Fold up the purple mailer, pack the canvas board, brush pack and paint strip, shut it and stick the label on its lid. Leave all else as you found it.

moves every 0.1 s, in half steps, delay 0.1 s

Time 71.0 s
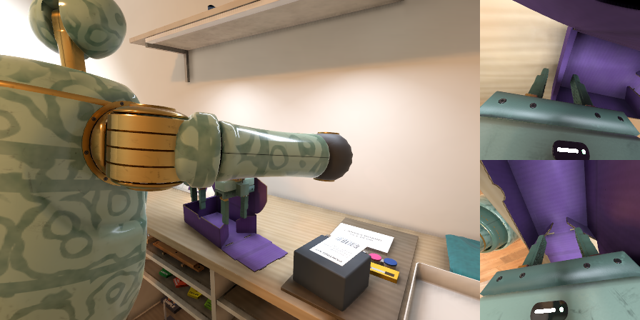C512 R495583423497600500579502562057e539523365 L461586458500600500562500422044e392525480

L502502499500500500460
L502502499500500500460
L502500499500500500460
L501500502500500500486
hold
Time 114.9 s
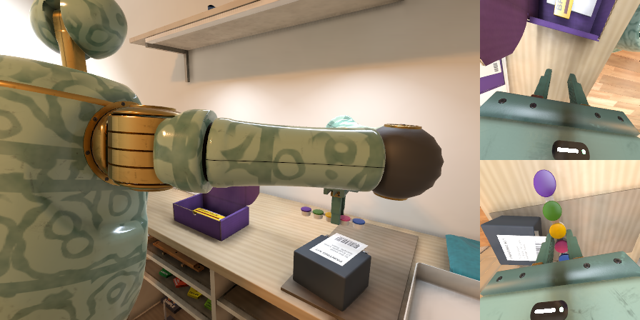C512 R555571398500600500558500581024e547516326 L436572477500600499435499424033e364524482

R395496529500504500500
R395498529
R395500529500502503500
R396500530500502503500
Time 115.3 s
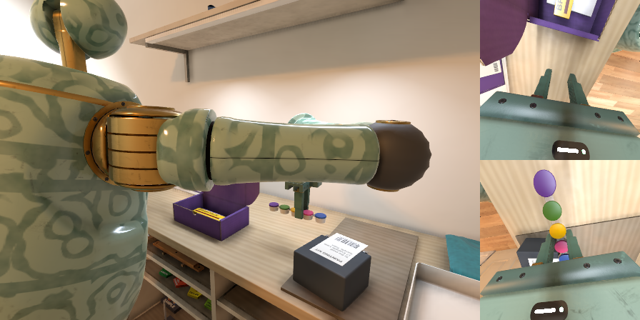C512 R537571403501600500560500580024e547515330 L436572477500600500435500424033e364524482

R398502533
R403504540501502502500
R405506546
R408506551500502500500
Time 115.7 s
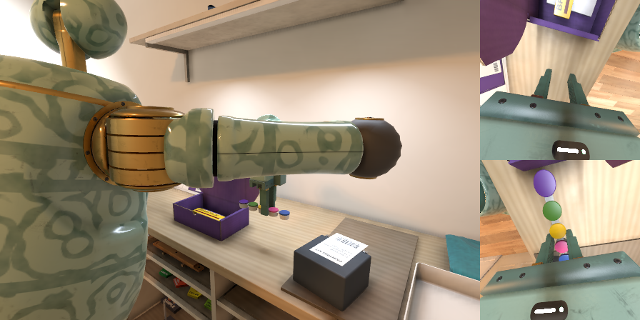C512 R515572411500600500561500579024e546515343 L436572477500600500435500424033e364524482

R412508556500502500500
R414510559
R415510561501502502500
R415510561501504502500
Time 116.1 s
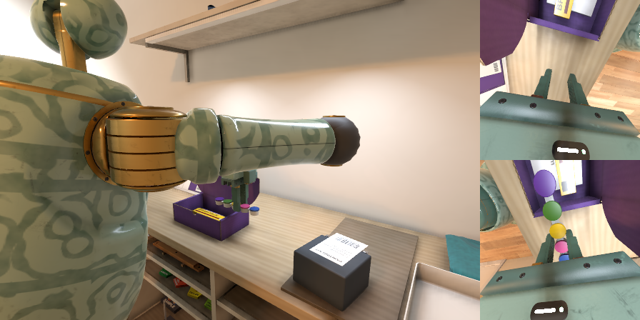C512 R497574424500600500562500578024e541515363 L436572477500600500435500424033e364524482

R415512561
R415512561
R415510561501502502500
R435508547
